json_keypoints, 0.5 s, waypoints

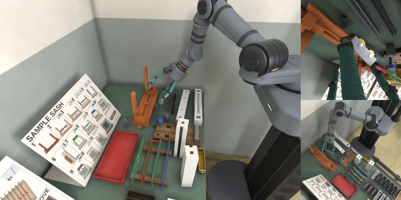R 581 -183 856, 61 21 -77, -79 16 -59, 106. Base. Camera 478 600 1468, 14 -76 -64, -99 -15 -3
{"arm": {"points": [507.8, -208.5, 948.4, 630.6, -193.6, 893.2, 530.8, -173.3, 819.7]}, "base": [0.0, 0.0, 0.000]}

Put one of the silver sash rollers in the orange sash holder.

{"arm": {"points": [518.0, -220.4, 925.1, 651.8, -218.7, 912.4, 587.0, -205.6, 810.7]}, "base": [0.0, 0.1, 0.000]}
